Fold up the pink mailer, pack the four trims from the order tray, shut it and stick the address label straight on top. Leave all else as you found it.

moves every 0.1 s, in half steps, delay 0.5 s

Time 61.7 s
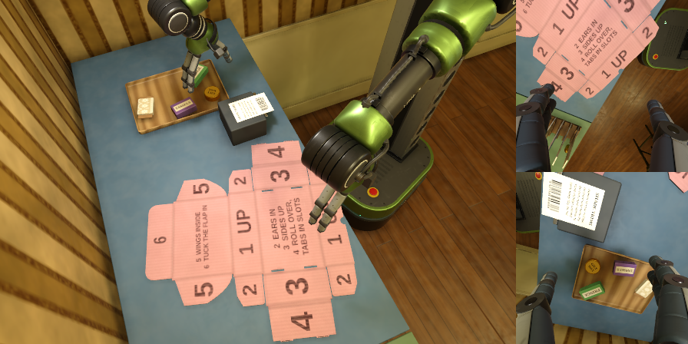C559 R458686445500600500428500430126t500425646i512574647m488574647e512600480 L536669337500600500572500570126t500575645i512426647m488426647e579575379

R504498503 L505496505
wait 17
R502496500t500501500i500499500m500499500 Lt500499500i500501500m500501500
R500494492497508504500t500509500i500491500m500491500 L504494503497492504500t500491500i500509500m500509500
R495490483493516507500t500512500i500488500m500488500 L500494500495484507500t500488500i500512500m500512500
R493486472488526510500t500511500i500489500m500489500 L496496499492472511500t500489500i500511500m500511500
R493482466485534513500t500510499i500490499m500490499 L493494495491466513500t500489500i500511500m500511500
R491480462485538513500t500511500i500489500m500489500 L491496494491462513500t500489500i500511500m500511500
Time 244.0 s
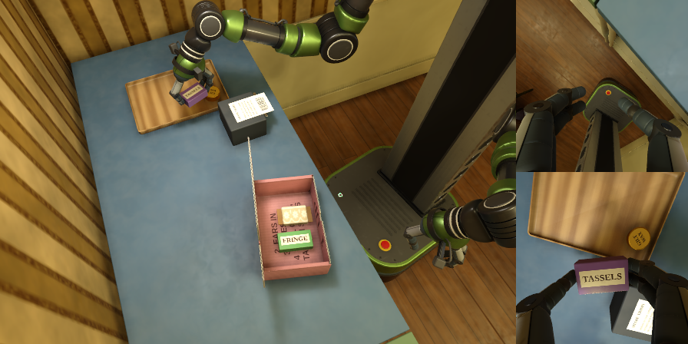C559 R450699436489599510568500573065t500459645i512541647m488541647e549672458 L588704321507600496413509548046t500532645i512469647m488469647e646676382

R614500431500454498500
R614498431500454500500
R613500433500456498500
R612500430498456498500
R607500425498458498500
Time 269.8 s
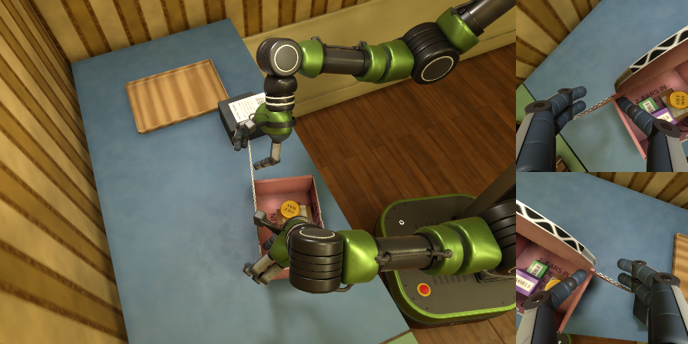C559 R489680372452586485442482580044t500469645i512530646m488530646e589646414 L495680311450586505541518589044t500531646i512470647m488469647e600646307

R510494500481534494500 L512494502518466500500
R513494498479538494500m500499500 L511494504520462500500
R513494498477540493500 L513494505523460498500m500502500
R515492499477540493500m500498500 L513492507523460498500m500503500
R513494496479538494500t500500501 L511494508523462498500
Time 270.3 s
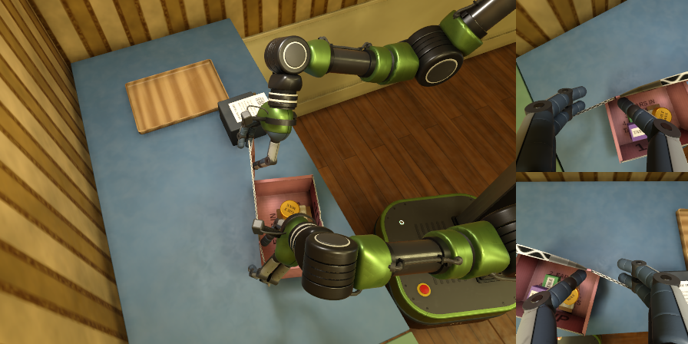C559 R490679372452586485462495593045t500469645i512530646m488531646e593650415 L496679311450586506518504598045t500531646i512470647m488469647e604650307

R513494494479536494500 L510494510521464498500
R512494492480534496500t500500501 L510494510520466500500
R512496492481532494500 L510496510519470498500m500503499
R513498488486514487500t500499500m500497500 L509496514516486491500
R511498486491496482500 L509498518514504482500
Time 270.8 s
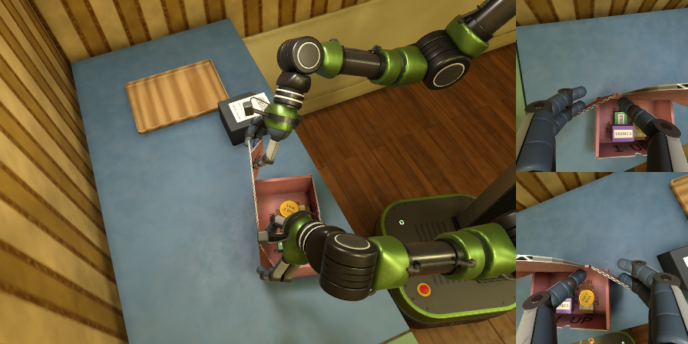C559 R492678372452586484490512599045t500469645i512530646m488531647e600654416 L498678312450586505490488599044t500531646i512470647m488469647e611654308

R511500484494482476500t500498500 L506500520511518478500t500501500
R510500482495478475500m500495499 L506500522511524476500m500505499
R509500475495478473500 L505500527511522476500
R506500471495484475500m500494499 L502500531511514476500m500506499
R500500469493504476500m500494499 L494500531510496480500m500507499
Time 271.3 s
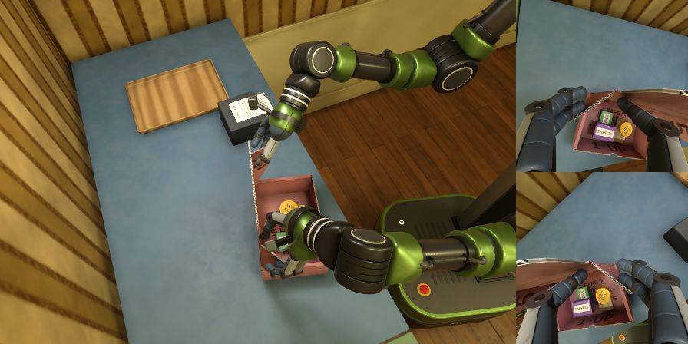C559 R494678370455587482510525596044t500470646i512530646m488532647e602656416 L500677314452587508470476592044t500530645i512470647m488468647e613656309

R495500475491520482500m500494499 L489498526511482484500
R500498490497512495500m500494499 L496498511503490495500
R506498509504494509500 L507498493495506507500
R509496524508488520500i500499500m500495499 L514496478488512518500
R506496532509494526500 L512496470485506524500m500505500
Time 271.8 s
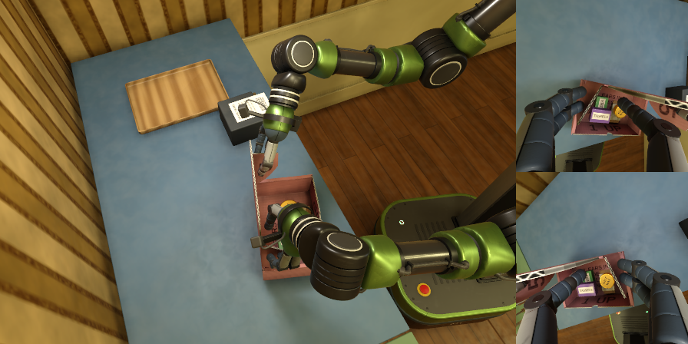C559 R496678365475593474502527596045t500469646i512530646m488532647e592649415 L501678320470593520477473594045t500531645i512470647m488468646e604649307

R500496529507504528500 L505496473487494526500m500504500
R495496526507512526500 L501496476487488524500
R492496521505516525500m500498499 L498496479489484522500m500502500
R490498518506514524500m500499500 L496498481489486522500m500501500
R491500515511498518500 L495500485486502518500m500500499
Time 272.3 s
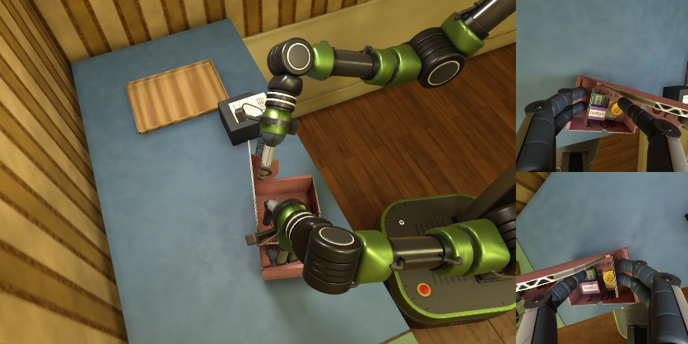C559 R496678365473593476504526596044t500469646i512531646m488529646e595652415 L501678319468593519476473593044t500531645i512470647m488471646e607651308

R494502511516480513500m500501500 L494502489482520511500m500499500
R494502509520468510500m500502500 L493502493479534504500m500497500
R495504507521462508500m500503500 L495504493477538502500
R495502507521460506500 L495502493477540502500
R495502507521462506500m500502501 L497502493479536502500
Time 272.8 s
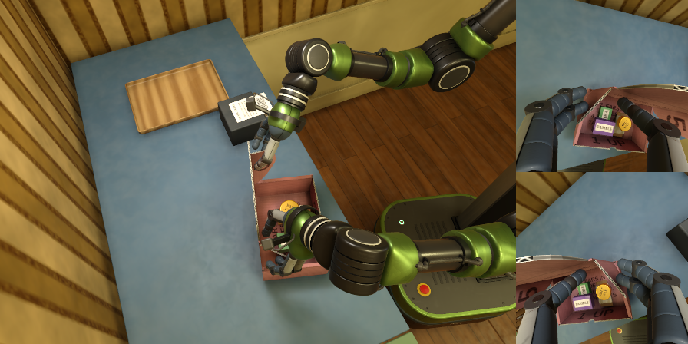C559 R494678370454587483507523597043t500469646i512530646m488527646e602656416 L500677314451587507473477594042t500531645i512470647m488473647e614656309

R497498505513474505500 L499498496485526501500m500499500
R502500502508488502500
hold
R502498500
hold
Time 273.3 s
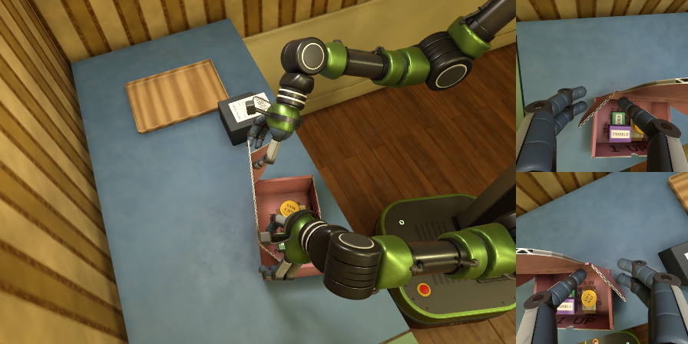C559 R492679372451586484481507598044t500469646i512530646m488529646e597653416 L498678312449586505498493600044t500531645i512470647m488471646e609653307

R502492500t500505500i500496500m500495500 L504496499
R504464501t500513500i500488500m500487500 L514482491
R506428501 L528464481
R506392501t500513500i500488500m500487500 L548450475502500500500
R506378499498500498500t500506500i500489500m500494500 L560452475506500499500
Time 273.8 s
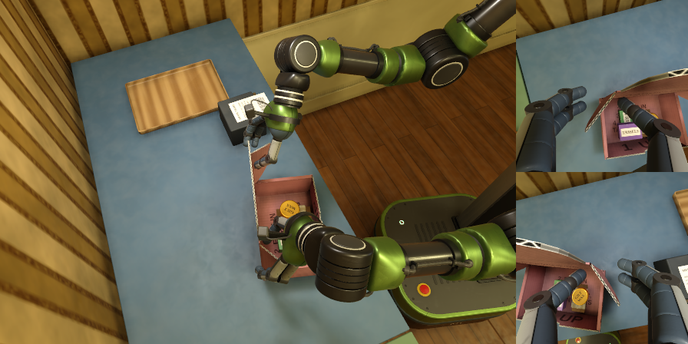C559 R491679372452586485473502596045t500469646i512530646m488530647e596652416 L498678311450586506507497600044t500531645i512470647m488470646e607652307

R505382485494500491500t500506500i500495500m500494500 L564488496515502499500
R504400468488500479500t500504500i500495500m500495500 L561532520521502496500
R503430452482500470500t500505498i500498499m500496499 L555562540525502497500
R501456441479502463500t500509496i500494498m500493497 L550574547525502497500
R502472437475502460500t500501500i500498500m500499500 L549576549525502497500
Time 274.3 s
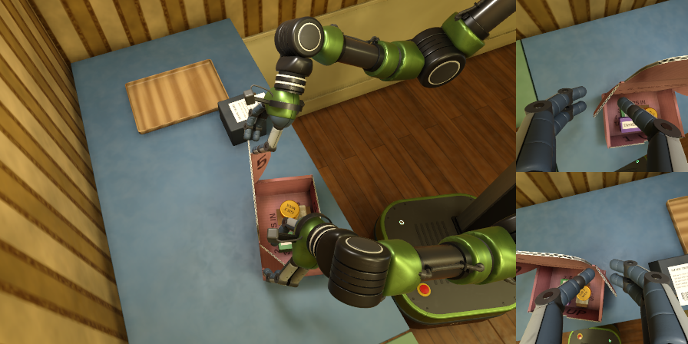C559 R492663372452586484473503596015t500484646i512516647m488516647e592649415 L504671308449586507507496600044t500531645i512470647m488470646e611654305

R503476435475502460500 L549576549525502495500
R502478437475500460500t500496502i500501501 L548576546525502497500
R502480439477500463500 L543572541523502496500
R498496451482500470500 L531564529
R493512464486502479500 L517550518508500500500
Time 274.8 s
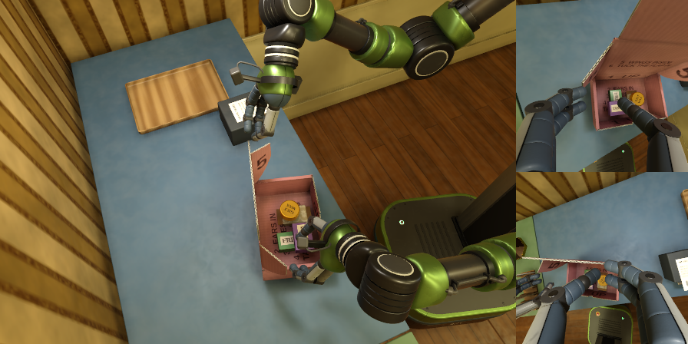C559 R493648362471592473477521595001t500492644i512510646m488509645e581638411 L516683315452585522508479597044t500531645i512470647m488470646e623660307

R493516482 L509532508
L504512503502500500500
R502500500498500500500
L502498500
hold
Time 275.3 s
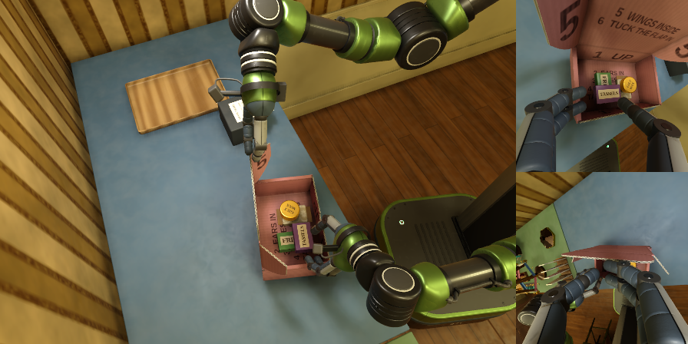C559 R493646349495591459485540590006t500488646i512511646m488511647e573628408 L524698323454582535508465593044t500531645i512470647m488470646e632664310

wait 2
R495514503 L499506504500502500500
R491526506 L499516506
R493534507 L499522506
R499528504 L500522502
R514520503499502504500 L502514500
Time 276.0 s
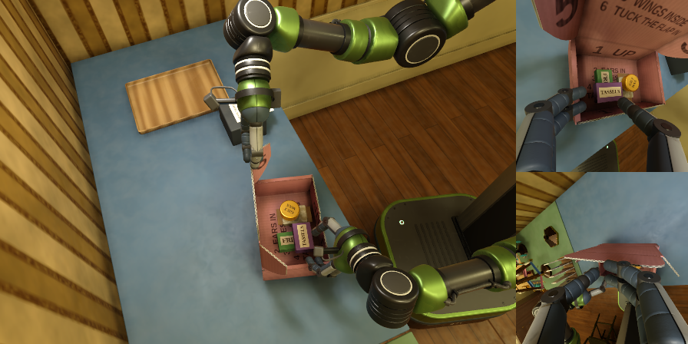C559 R492647348497590457486542590006t500488646i512511646m488511647e573628408 L525700323454581536508464593044t500531645i512470647m488470646e633664310

R526512503500502510500
R540508504499500514500 Lm500496501
R550508506498500520500 L504506503m500495502
R560510508497500524500
R562514508497500526500 Lm500494502
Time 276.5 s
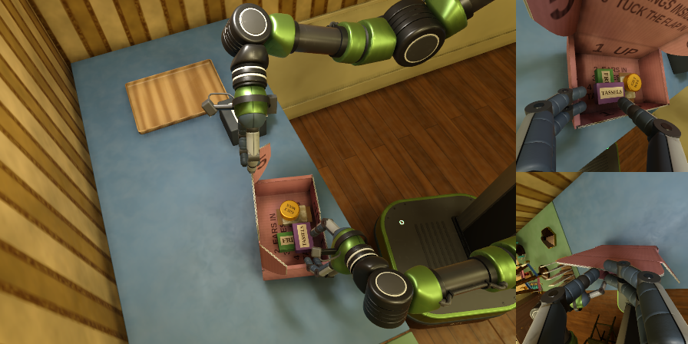C559 R491653349497590457486542590006t500488646i512511646m488511647e573629409 L524703324454581536509464593043t500531645i512470647m488472646e632664310

R552520506498500522500 Lm500493502
R534526503498500518500 Lm500493502
R522534502499500516500 Lm500492502
R514544501499500516500 Lm500492502
R510556500501500516500t500502500 Lm500492502
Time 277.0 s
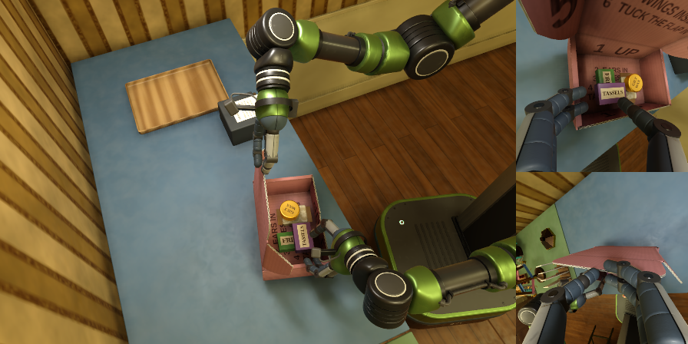C559 R500655350484588456481541589006t500487646i512511646m488511647e586644411 L524703324454581536509464593043t500531645i512470647m488473646e632664310

R508568500500500518500i500502501
R504572499500500518500t500503500i500503501
R506568499500500520500t500503500 Lm500492502
R508566500498500520500i500504502 Lm500490502
R506564499498500518500i500505502
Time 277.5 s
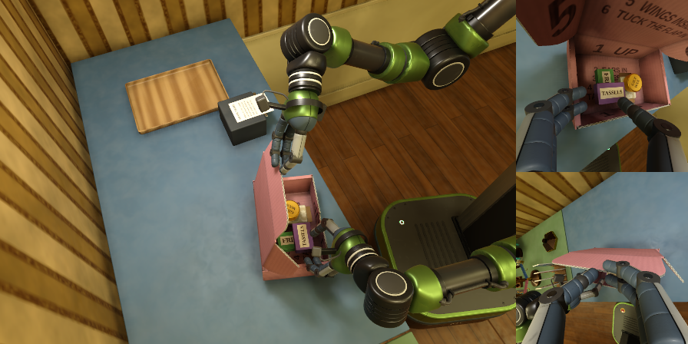C559 R507658351470583453475540588007t500486645i512509646m488511647e597652413 L524703324454581536509464593044t500531645i512470647m488471647e631664310

R500560498499500514500t500500499 Lm500489502
R492556498t500499500i500506503 Lm500489502
R484548497499500504500i500506503
R480540498i500507503 Lm500489502
R484526499 Lm500488502
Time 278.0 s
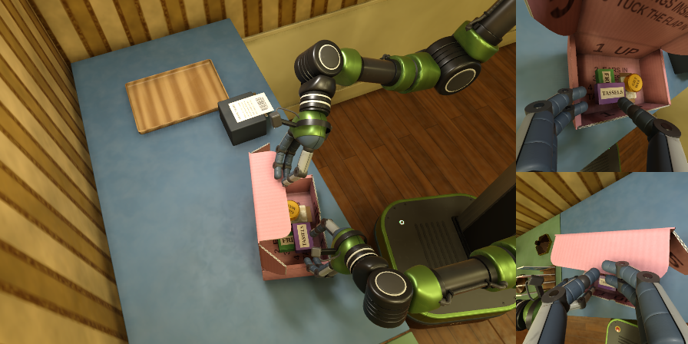C559 R508672351458578453469537588004t500489646i512508645m488511647e607658416 L524703324454581535509464593043t500531645i512470647m488472646e631664310

Ri500507503
Ri500507503
Ri500507503
Lm500487501
R500498500t500496500i500510502m500503500
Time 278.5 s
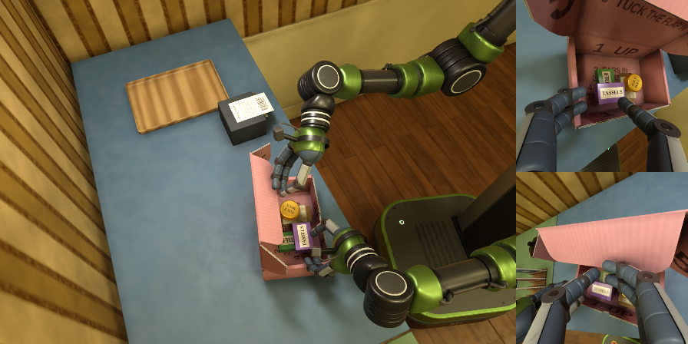C559 R506682350454575452467535587005t500488646i512509646m488511647e607658416 L524703324454581536509464593043t500531645i512470647m488472646e631664310

R510486502500500498500t500488500i500520501m500512500
R522468502501500496500t500481500i500524500m500518500 L502506500m500487502
R530450504502500490500i500528498 L502504500
R534436505503500486500i500524498 L502500500m500487502
R542426506502500478500i500518498 L502490498m500487502
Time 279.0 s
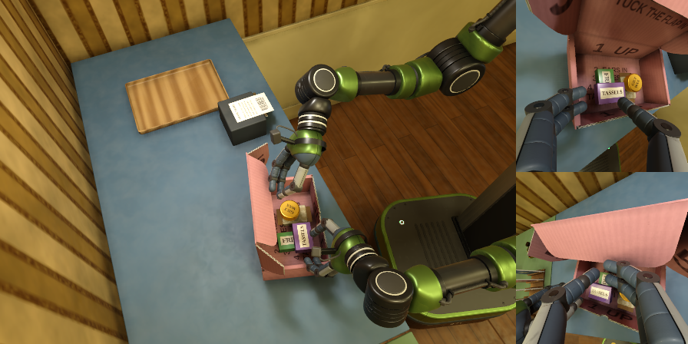C559 R505683350454575452467535587007t500488646i512511647m488512647e607658416 L524703324454581536509464593044t500531645i512470647m488471646e631664310

R549422508503500472500i500510499 L505476497
R545430521503500472500i500503500 L512446492
R533442539503502474500i500496501 L519416487m500499500
R516454552504506478500i500488502 L522396484499494496500m500508499
R503464558506512481500i500486501 L518392483498488491500m500511498
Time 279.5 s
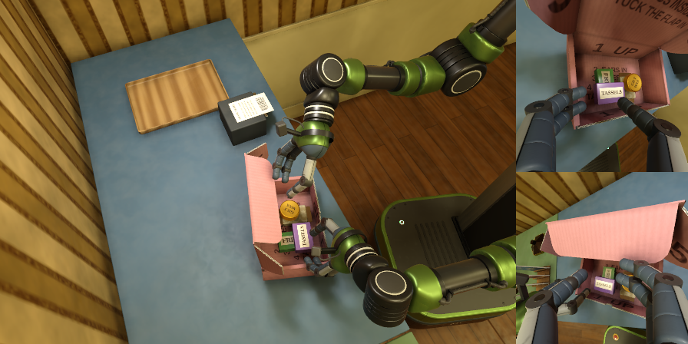C559 R510674351459578453469536588047t500469646i512539646m488529647e608659416 L524703324454581536509464593045t500531645i512470647m488469647e631664310

R490476551509518484500 L509408484495480485500m500509499
R481488543513522488500 L501426486494474480500
R477494534514524491500i500497500 L494440487493468476500
R475496534514526493500 L492444488491466476500m500501500
R473494533512526492500 L492444490491466476500
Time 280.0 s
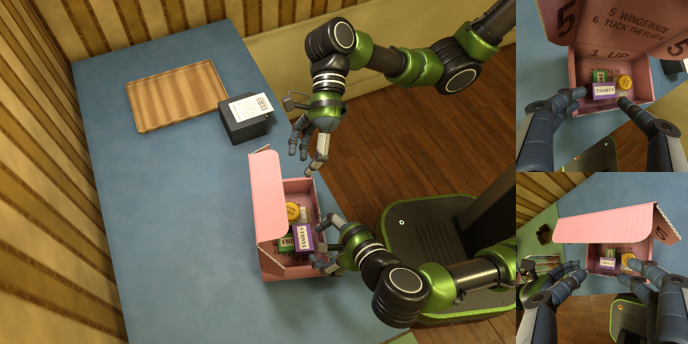C559 R518661358473586456478539589048t500469646i512539647m488529647e604657417 L527688321455582535506464593048t500531645i512470647m488463648e632664309

R475496534512526492500 L490444490493468476500
R475496534512526492500 L474440489492470478500
R475496532514524493500 L454438487494476480500
R476496528511522494500 L435442487496484489500
R481498523509518496500 L431452490
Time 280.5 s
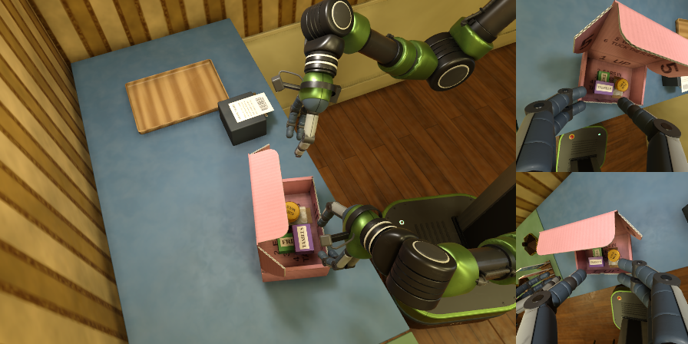C559 R513658367475592469498532595044t500469646i512530647m488529647e600655417 L526673318463590521481470594044t500531645i512470647m488469647e626662309

R489498514507512497500 L452470495
R498496508 L478484498498500500500
hold
hold
hold
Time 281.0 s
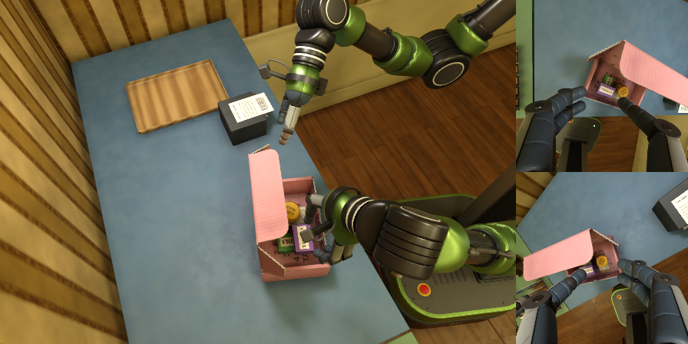C559 R507658374476595482517523596044t500469646i512530647m488529647e596653417 L517660315473596511460479589044t500531645i512470647m488470647e611654308

R469504494 L470504498
R435508487502502498500 L434508493498498498500
R404512479505502497500 L402514489
R394520477505504497500 L393522485496498497500
R416542481 L414544489
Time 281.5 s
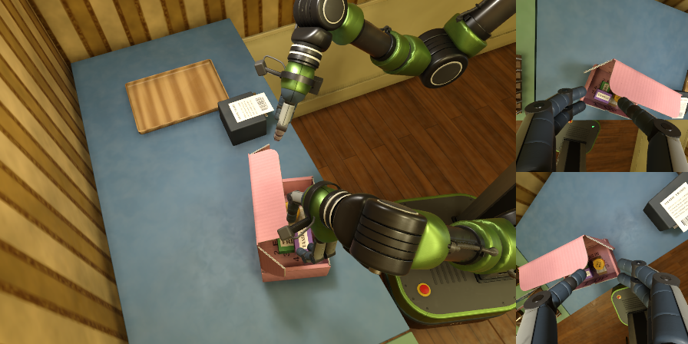C559 R506658375476596485521521596044t500469646i512530647m488529647e596652416 L513657314474596510460480589044t500531645i512470647m488470647e607652307

R451564490502502500500 L448564494498498500500
R482570496 L480570498
R498564500 L498564502
R504558501 L504556501
R506552499500502500500 L505552503
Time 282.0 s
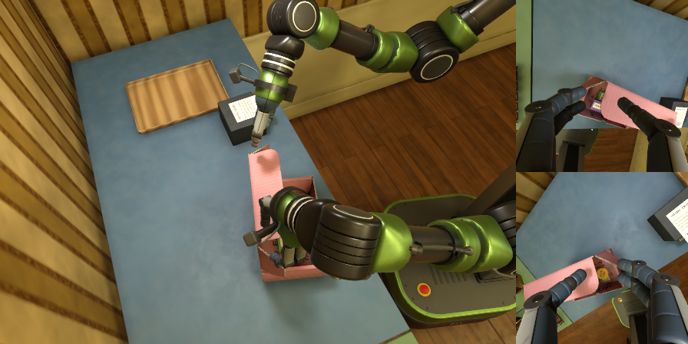C559 R489661372478597487523518596044t500469646i512530647m488529647e583642413 L496661312476597509458482589044t500531645i512470647m488470647e595642306

R511536496500512500500 L511536508500488500500
R518518491498522498500 L516518513500478498500
R520504490498530498500 L517504516500470498500
R520500490498532498500 L516500513503468496500
R514500491498528498500 L512500513502472498500
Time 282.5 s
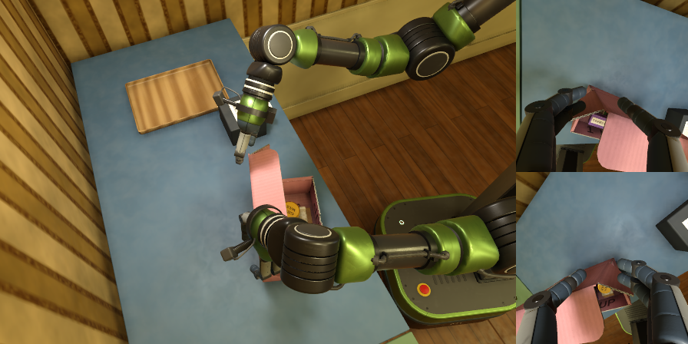C559 R485675371478597488523517596044t500469646i512530647m488529647e585643413 L491675311476597508458482589044t500531645i512470647m488470647e596643306

R510502490498524498500 L509502514502476498500
R509502487498518498500m500500499 L507502516500482498500
R509502487498514500500 L507502516500486498500m500503499
R509502485500510500500m500498499 L505500517500490500500
R511502486 L505502517
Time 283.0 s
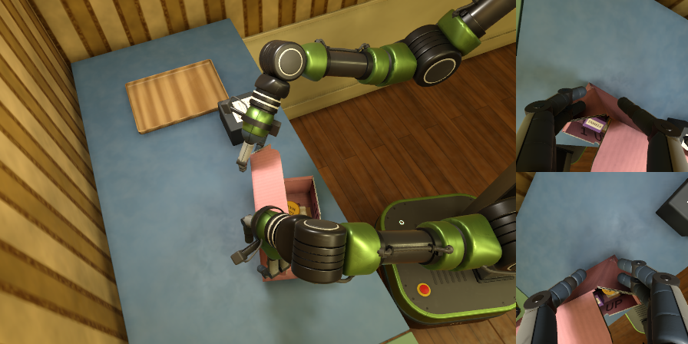C559 R488679369478597491541517590044t500469646i512530647m488530647e590647412 L494679314476597505442482580045t500531645i512470647m488469647e601648309

R516502491495500505500m500497500 L513504515505498507500m500504499
R527504497489498512500 L525504509509502514500
R538508503482494519500m500496500 L538508505514506521500m500505499
R547510507479492522500 L546510503515508525500m500505500
R551516508476488526500m500495500 L552516504517510530500m500505500
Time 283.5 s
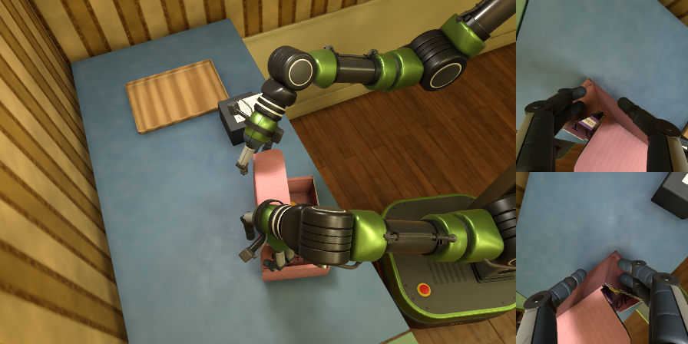C559 R490680367478597493551517584045t500469646i512530647m488532646e592648410 L495680317477597502433482572045t500531645i512470647m488468647e604650312

R553520509474486527500 L554520505518514532500
R553526509474484527500 L552524504520516533500
R551528510475482526500 L551528502520518533500m500504500
R547532507475480526500 L548532503518522530500
R543534509477476524500 L544534503517524528500
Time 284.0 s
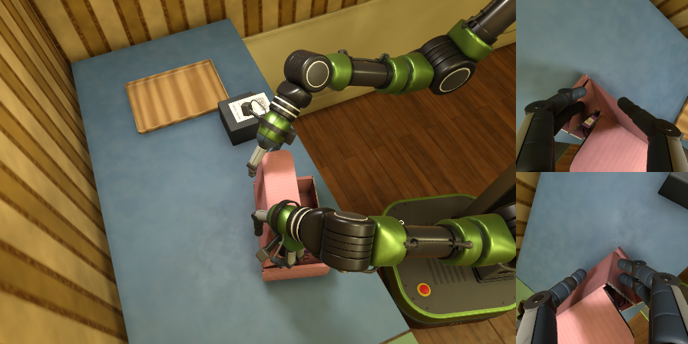C559 R496681366468593483546531583045t500469646i512530647m488531647e605657415 L501681318465593511438469572045t500531645i512470647m488469646e616658311

R539536508479474522500 L540536502517526526500m500502500
R533534507482474519500 L535536501514526523500
R523526507492476511500 L525528499506524513500t500499500
R515518507503478505500 L517518497495522503500m500501500
R511510508513478498500m500499500 L511510496489522496500
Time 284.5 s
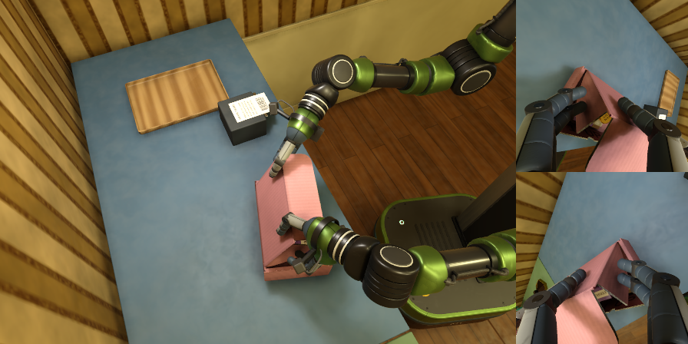C559 R507687367454580461526554580044t500468646i512530647m488529647e622665422 L511687319447580529458446573044t500532645i512470647m488472646e632664311

R511508508515478497500t500501499 L511508496485522493500
R507506505517476497500 L509506496483524493500t500498500m500501500
R503504505519474498500t500502499 L507504495481526494500
R503502505519474498500t500502500m500501500 L503502496481526494500t500497500m500499500
R501502506519476498500 L503502496483524495500
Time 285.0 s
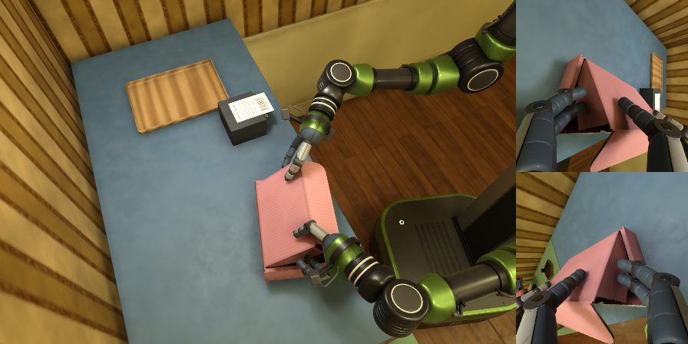C559 R512692369455573448505560579045t500468646i512530647m488529647e623665424 L517693319446572542479439576045t500532646i512470647m488471647e633664309

R501500504513482498500 L502502498489518496500
L502500498
Lt500497499
R502498500502500500500 L502498500498500500500
Rt500499500
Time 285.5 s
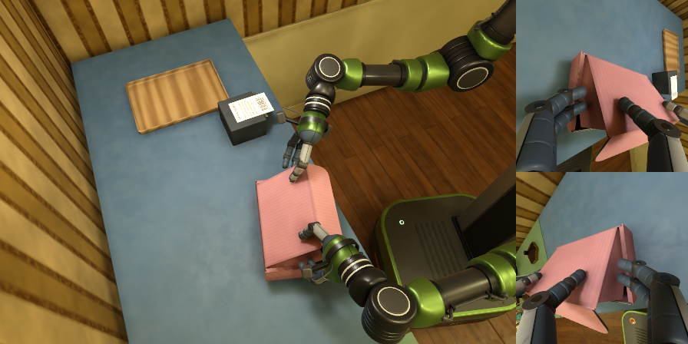C559 R513694370467580451491549586044t500469645i512530647m488529647e615663423 L518694318457580541491451587044t500532646i512470647m488471647e626661306

hold
L502496500t500503500i500497499m500496500
L502482498t500513500i500488499m500487500
L503466496502500498500t500520500i500484500m500484500
L504468501507498493500t500516500i500487500
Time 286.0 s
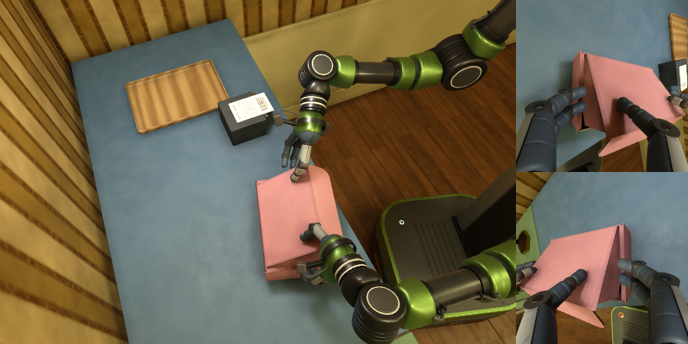C559 R513694370470583453486545588043t500470645i512530647m488529647e614662423 L518694318461582541496454589043t500530645i512470647m488471647e624660306

L505482507515494485500t500508500
L504502513520492480500t500501500
L503516517523492476500
L504526521523492478500
L504532521520492482500
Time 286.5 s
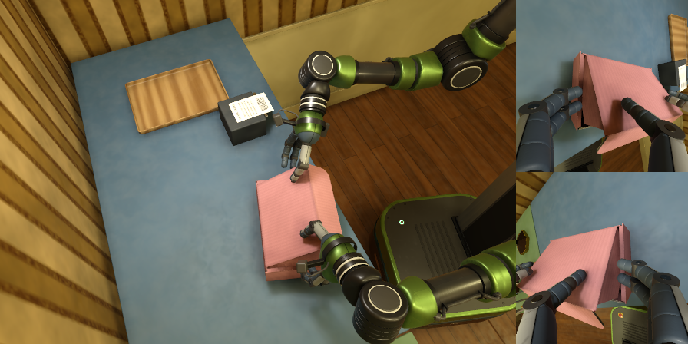C559 R513694370470583453486545588044t500469645i512530647m488529647e614662423 L519691318461583541495454589068t500544645i512458647m488459647e623660306

L502536519513494488500
Rt500500501 L501538515
L502536511
L503530507
L503520505
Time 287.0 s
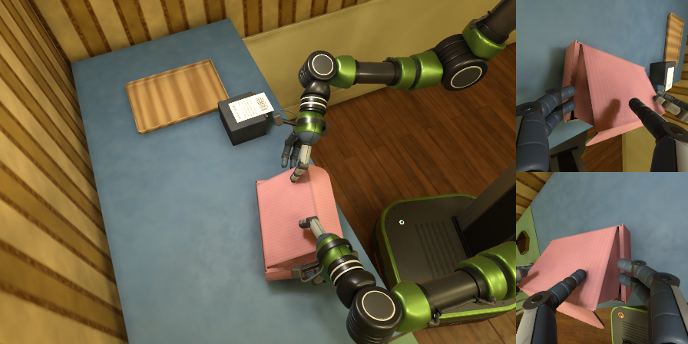C559 R513694370470583453486545588044t500469645i512530647m488529647e614662423 L519693321472581552482443580076t500548645i512454647m488454647e621659305

Rt500500499
Lt500498500
hold
Lm500498501
R505496503 Lt500497501i500498500m500497501
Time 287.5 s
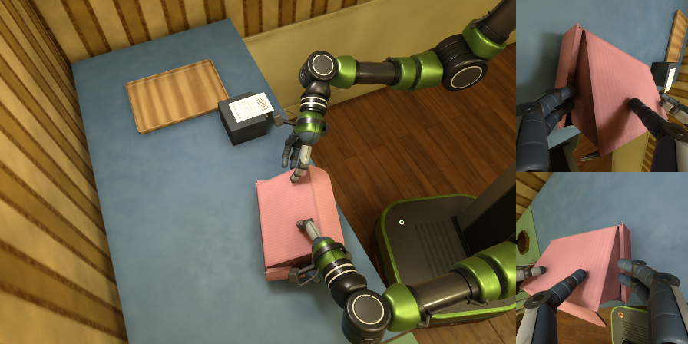C559 R513694370470583453486545588044t500469646i512530647m488529647e614662423 L519700323473580554478440577077t500548645i512454647m488455646e620659305

R523486507 Lt500496501
R545476509
R574470507504500499500 Lm500496501
R598468499511500498500 Lt500496500
R610474481517498497500 Lt500496500i500497500
R608482458523498496500 Lt500496500m500495502
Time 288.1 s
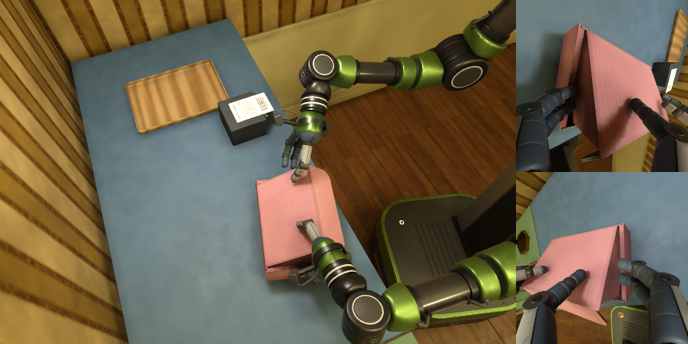C559 R515694370470583453486545588044t500469645i512530647m488529647e615662423 L519700323474580554478440577076t500549645i512455647m488456646e620659305

R587492430529498496500
R566502405533498496500
R545508395533498496500 Lm500495501
R530514398531498496500
R504526429521500496500 Lm500494500
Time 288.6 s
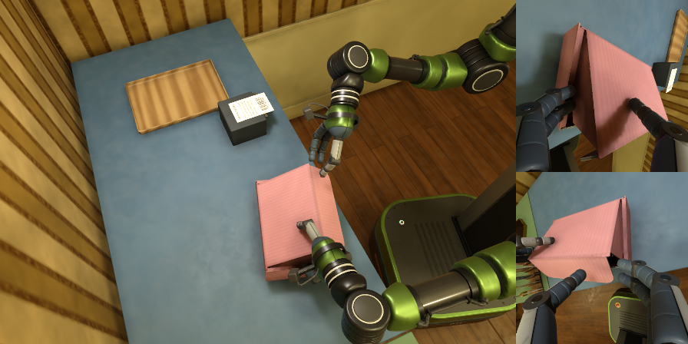C559 R535688368471587461486537592044t500469645i512530647m488529647e630667424 L519700323474580554478441577076t500547646i512454647m488455646e620659305

R479536461511500498500 Lt500496500
R468542486
R470538496 Lm500493500
R472532498
R474528499 Li500499500
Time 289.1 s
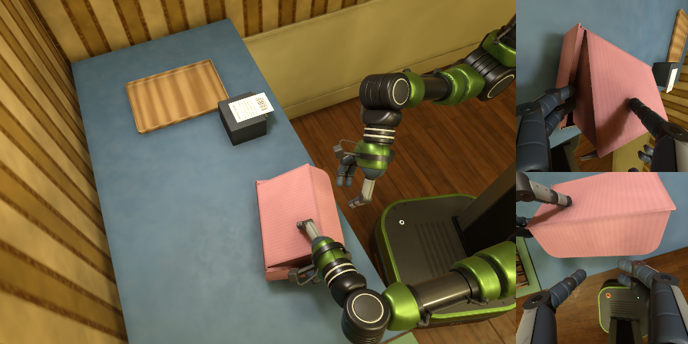C559 R544691348474595482486514598044t500469645i512530647m488529647e628666416 L519700323474580554478441578076t500547646i512454647m488455647e620659305

R472524498
R470520498 Lm500492501
R476514499 Lt500498500
R484512499
R492508500i500501500 Lm500491500
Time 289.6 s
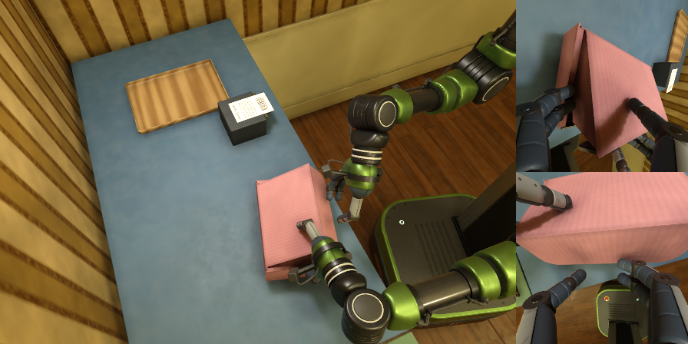C559 R538699346474595484486513598044t500469645i512530647m488529647e624664414 L519700323474580554478441578075t500546646i512454646m488455647e620659305

hold
Lt500499500i500499501
hold
Ri500502501 Lm500490500
L501510504500500500500
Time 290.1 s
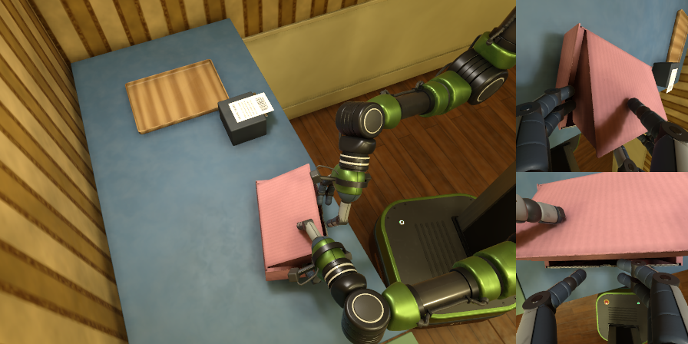C559 R533702346474595484486513598044t500469645i512529646m488529647e620663413 L519700323474580553478441578074t500546646i512454646m488455647e620659305

R500502500 L500512508490498498500
R500506500 L500516510480496498500t500500499
R502510500 L499518514470494498500i500499500m500490500
R504510503i500502500 L499520514466492497500m500490500
R509508504 L499522514464490497500t500499501
R515502505 L500522512462490497500t500499501
R525496509 L500524512460490496500i500500499m500490500
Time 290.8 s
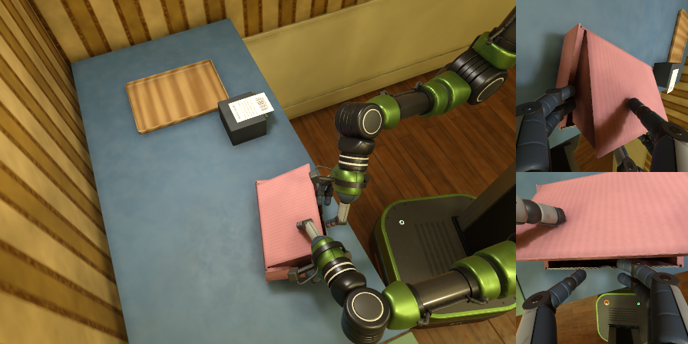C559 R533702346474595484486513598044t500469645i512530647m488529647e620663413 L519700324474582550477444580075t500546645i512454647m488455647e621659306

R531490518 L498524510460492496500t500498501
R534482535i500499500 L498524508462492497500
R532476553 L499524506464492497500t500497501
R525468570 L499522504466492497500
R518464585i500499500 L500522502468492496500
